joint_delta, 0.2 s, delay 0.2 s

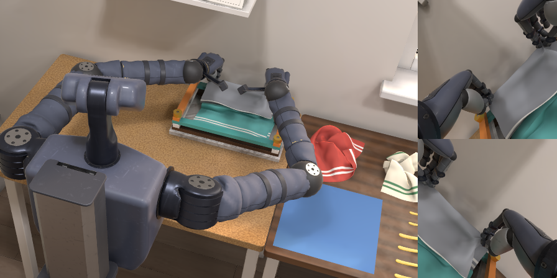R joints 71 46 -65 80 -135 41 -153, 751 -277 893, 44 0 -90, 88 22 43, 0, tips 15 32 123, 21 45 124, 5 43 124, -13 47 122, -28 49 110. L joints 89 0 -95 59 33 -52 67, 749 -90 893, 44 0 -90, -87 24 -42, 0, tips 14 -40 122, 21 -46 124, 2 -46 125, -13 -47 122, -28 -49 110. Torso joints 560. Base. Camera -839 -427 2144, 71 15 -69, 28 -96 8

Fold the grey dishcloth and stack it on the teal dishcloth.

R493495504491482478508500t504527488i497485492m500494496r500500500l500500500 L496497497490477510511500t505476488i498517492m503508495r500500500l500500500 B500500500
